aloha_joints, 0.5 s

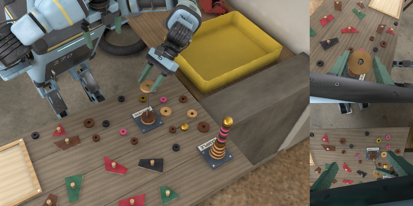R joints 161 8 -79 85 -51 107 -93, 364 17 374, 0 0 -100, 0 100 0, 110. L joints 137 40 -91 94 131 -62 139, 531 65 235, -1 -71 -71, -100 1 0, 52. Torso joints 354. Base. Camera 1081 -413 1033, -46 43 -78, 67 74 1
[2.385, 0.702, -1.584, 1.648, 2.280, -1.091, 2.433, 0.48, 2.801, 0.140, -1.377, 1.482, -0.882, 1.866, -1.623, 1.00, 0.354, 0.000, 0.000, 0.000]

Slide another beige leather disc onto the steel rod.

[2.121, 0.821, -1.557, 1.742, 2.358, -0.846, 2.175, 0.39, 2.810, 0.138, -1.372, 1.473, -0.879, 1.873, -1.625, 1.00, 0.350, 0.000, 0.000, 0.000]
